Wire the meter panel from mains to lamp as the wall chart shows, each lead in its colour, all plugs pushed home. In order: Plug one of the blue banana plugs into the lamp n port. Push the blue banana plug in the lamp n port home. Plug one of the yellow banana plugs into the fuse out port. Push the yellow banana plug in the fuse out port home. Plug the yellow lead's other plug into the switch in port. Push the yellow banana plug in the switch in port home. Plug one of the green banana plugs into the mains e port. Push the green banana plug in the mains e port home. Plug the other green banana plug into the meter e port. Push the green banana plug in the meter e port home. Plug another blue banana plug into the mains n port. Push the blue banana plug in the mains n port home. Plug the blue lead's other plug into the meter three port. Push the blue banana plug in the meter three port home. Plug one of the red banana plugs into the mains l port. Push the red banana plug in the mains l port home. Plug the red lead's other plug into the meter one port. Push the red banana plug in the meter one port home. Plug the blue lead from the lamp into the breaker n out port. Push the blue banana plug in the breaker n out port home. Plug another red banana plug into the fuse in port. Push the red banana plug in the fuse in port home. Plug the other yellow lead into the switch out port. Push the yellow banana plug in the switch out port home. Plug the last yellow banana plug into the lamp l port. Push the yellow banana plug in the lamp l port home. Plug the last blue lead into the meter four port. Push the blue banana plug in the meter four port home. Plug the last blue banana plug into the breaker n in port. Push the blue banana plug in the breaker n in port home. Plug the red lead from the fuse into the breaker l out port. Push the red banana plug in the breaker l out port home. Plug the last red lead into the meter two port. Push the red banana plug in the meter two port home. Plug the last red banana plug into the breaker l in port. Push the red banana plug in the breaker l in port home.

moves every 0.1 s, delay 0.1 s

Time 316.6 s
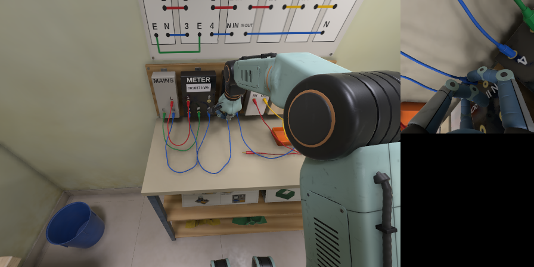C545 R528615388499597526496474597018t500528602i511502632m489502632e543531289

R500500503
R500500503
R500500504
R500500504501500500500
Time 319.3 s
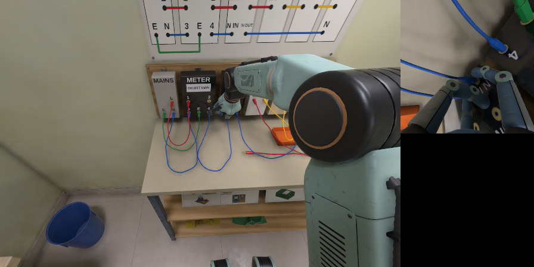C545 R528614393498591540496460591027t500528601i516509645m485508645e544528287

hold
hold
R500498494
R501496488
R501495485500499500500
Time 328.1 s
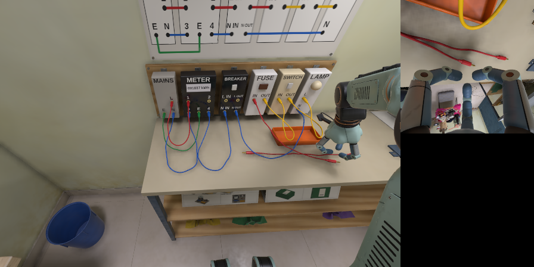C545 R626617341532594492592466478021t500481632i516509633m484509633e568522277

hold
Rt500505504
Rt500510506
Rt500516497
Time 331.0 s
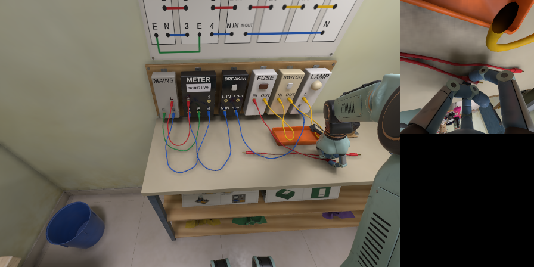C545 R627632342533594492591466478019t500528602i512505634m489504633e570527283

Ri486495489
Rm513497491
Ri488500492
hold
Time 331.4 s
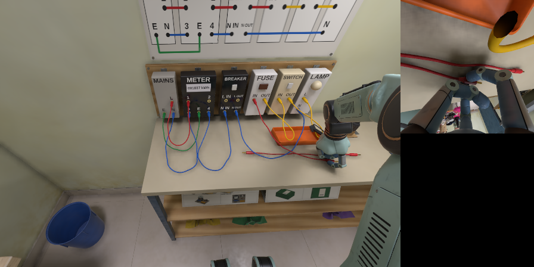C545 R627632342533594492591466478017t500528600i510501632m488501632e570527283

Rt500501501
Rt500501502i488500493
hold
hold
R500489500
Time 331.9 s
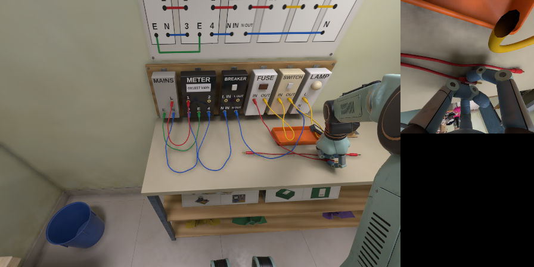C545 R627632342533594492591466479018t500528602i510501632m488501632e570527283

R498477500
R491468501500495500500
R484465502500490501500
R477468501500486501500
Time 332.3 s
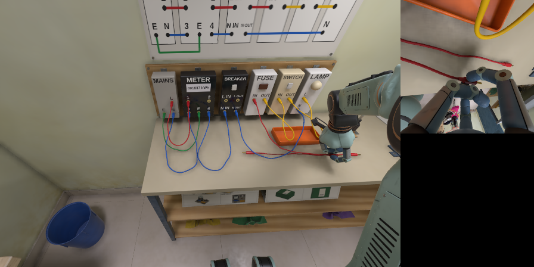C545 R623619343533594495593466485018t500529602i510501632m488501632e566522277

R472475501500483501500
R470479502500482501500
R470480502500482501500
R470480502500481501500
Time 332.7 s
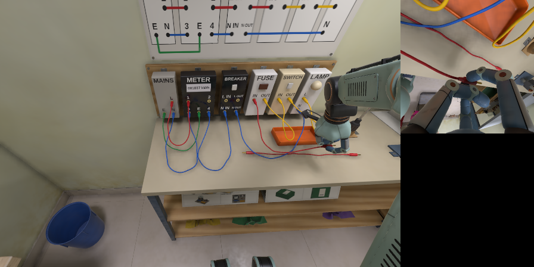C545 R612610343533594503594467508018t500529602i510501632m488501632e561517269

R471479502499481501500
R471479502499482501500
R470480503500482502500
R471482503500482502500
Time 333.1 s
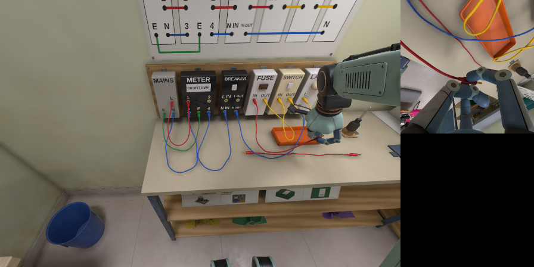C545 R598601345530595511588468534018t500528602i510501632m488501632e555512260

R471484504499482501500
R471487507499482501500
R471490510499482501500
R472494513500482501500
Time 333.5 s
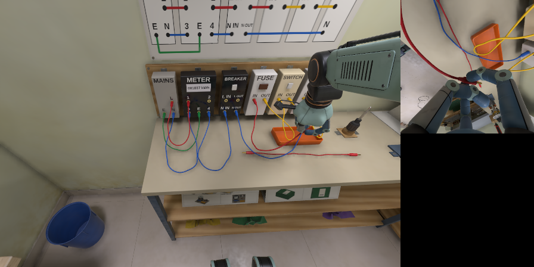C545 R583594348524595519573469560018t500529602i510501632m488501632e552510254

R472498515500482502500
R472502517499481502500
R472504519499481501500
R472505520500482501500
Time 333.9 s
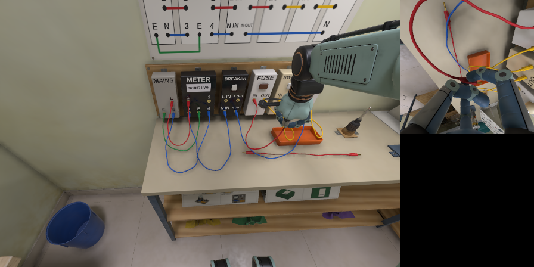C545 R571594355517596524554471579018t500528602i510501632m488501632e552511257

R472506520500482501500
R473507520499482501500
R472507521499481501500
R472506521500482501500
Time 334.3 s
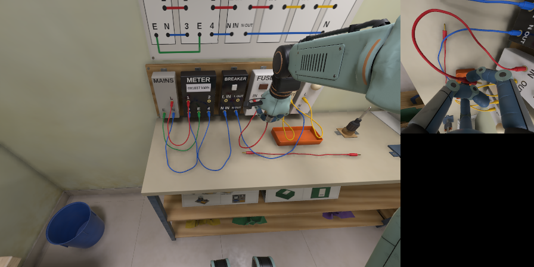C545 R560596364510596526533472590018t500529602i510501632m488501632e551513263

R472506521500482501500
R473506521500482500500
R474506523500482501500
R478505528500486501500
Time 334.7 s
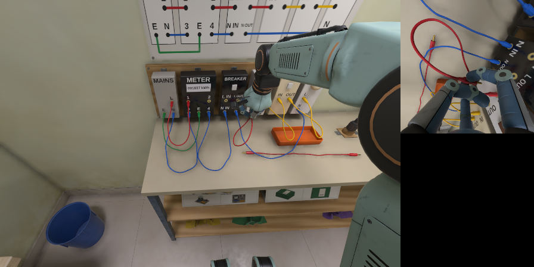C545 R546599375501596527504473596018t500529602i510501632m488501632e549519274

R483504533500490500500
R492503527500495500500
R497501518
R500499508
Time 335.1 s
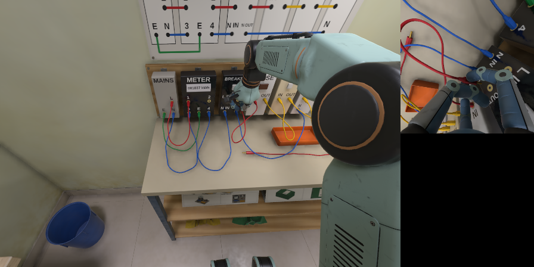C545 R541601385499597526495474596018t500528602i510501632m488501632e548525283

hold
R500500500
hold
hold
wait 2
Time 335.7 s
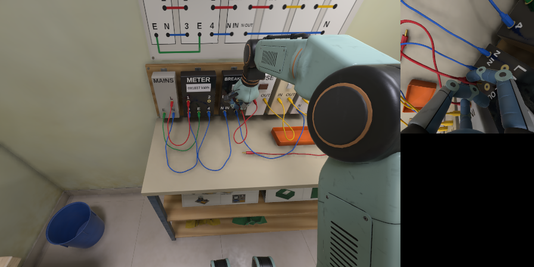C545 R541600387499596526495474596018t500529602i510501632m488501632e548526285

hold
hold
R501499502500502500500
R501497504500504500500
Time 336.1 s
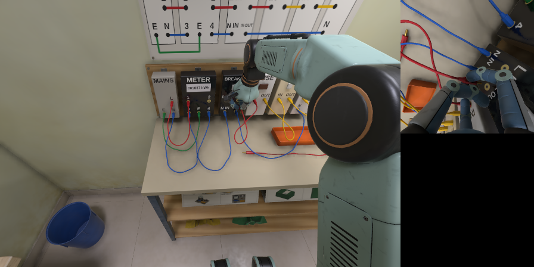C545 R541600387499596526495474596018t500528602i510501632m488501632e548526285

R501498505500503500500
R500500505
R500500505
R499500504
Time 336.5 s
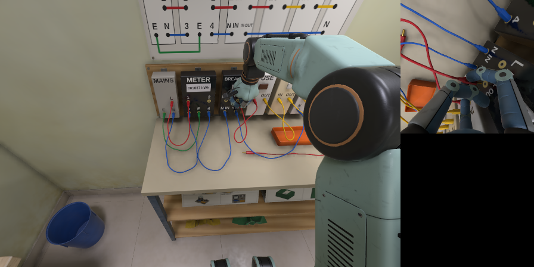C545 R541600389500596526499474596018t500529602i510501632m488501632e548528286

R499500503
R500500503
R500500504
R500500505501500500500
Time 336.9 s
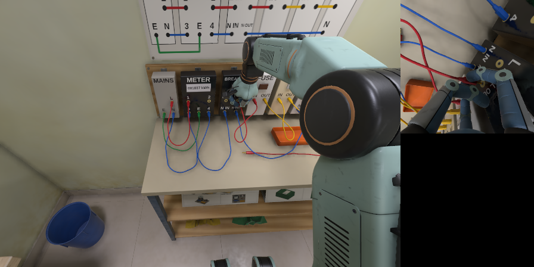C545 R541600390500596526499474596018t500529602i510501632m488501632e548529288

R499500506505499500500
R500500506509499500500
R500499507510499501500
R499500508509499501500
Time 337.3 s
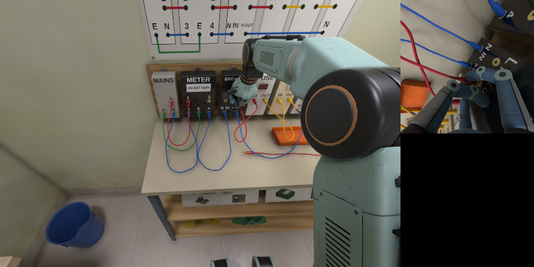C545 R541600393499594535498465594018t500529602i510499631m488499631e548527286

R500500504
R500499499502500500500t500499498
Rt500499498
Rt500500501
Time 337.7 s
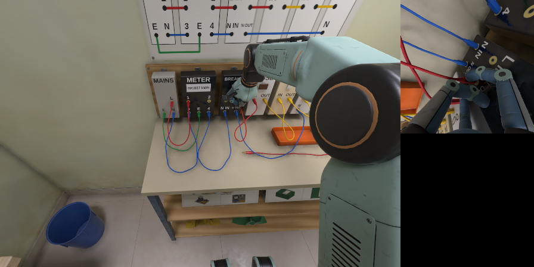C545 R541600394499591541497459591017t500528600i510500631m488499631e548525283

hold
hold
Rt500500498
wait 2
Ri512507505m489507504
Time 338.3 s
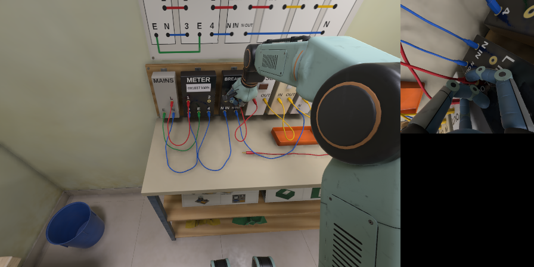C545 R541600394499591541497459591018t500528600i510500631m488500631e548525283

Rt500500501i512512509m488513509
Ri512514508m489515508
Rt500500502i502506505m500505505
Rt500500502i493500503m505498503
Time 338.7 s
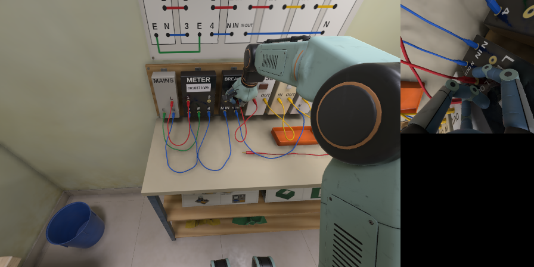C545 R541600394499591541497459591034t500528601i520509638m478512639e548525283

Ri491499502m505495503
Ri490499501m502497503
Ri491498501m500499502
Ri497499502
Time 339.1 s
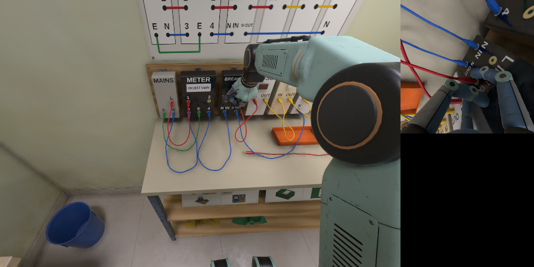C545 R541600394498591541497459591026t500528602i513508641m482509642e548525283

Ri505500504
Ri513502505
Ri513503503m500500501
R500500499i504502501m501500502
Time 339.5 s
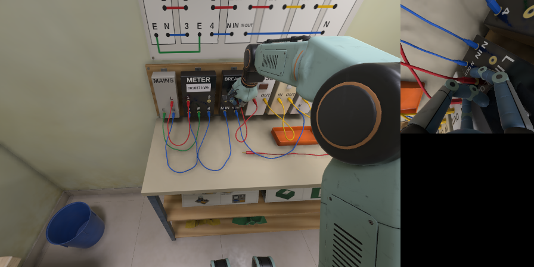C545 R541600394499591541497459591029t500528603i518507646m482509643e548525283

R500499496i499503499
R501498493500499500500i495503498
R501496489i496501499
R501496486500499500500i498499500m501500501
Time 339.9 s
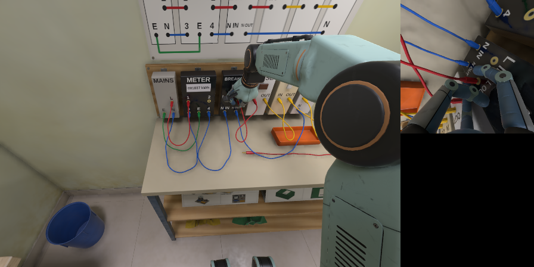C545 R541599392498591541497459591030t500528602i519510646m482509645e548524282

R501497488i499499501
R501498492500499500500
hold
R500499499
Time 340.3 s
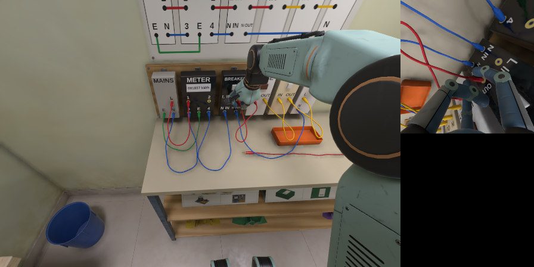C545 R542598387498591541495459591028t500528603i517510646m483509646e549521277

hold
hold
Ri492495501m508496501
Ri484491491m516491491
Ri484490491m516491491
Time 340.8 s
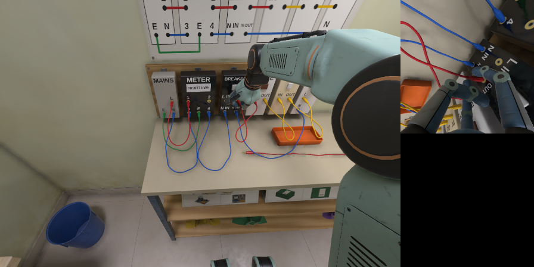C545 R541598387498591541495459591023t500528602i513508647m487507647e549521277

Ri484491490m516491490
Ri484493489m516494489
Ri484495489m517496489
hold
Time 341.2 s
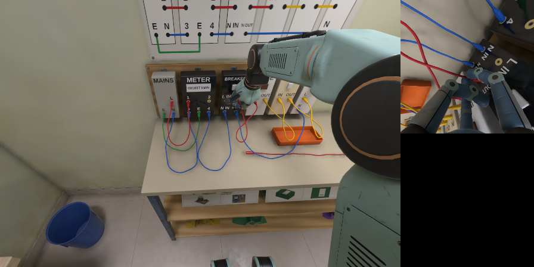C545 R541598387498591541495459591014t500528603i508501643m492501643e549521277

Rt500500498i485498491m516498491
hold
hold
R500500504
R499500508
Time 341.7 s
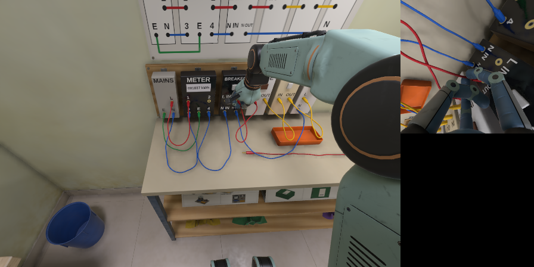C545 R541598387498591541495459591014t500528601i508501642m492500642e549521278

R499500513
R499501516
R499500517
R498501516
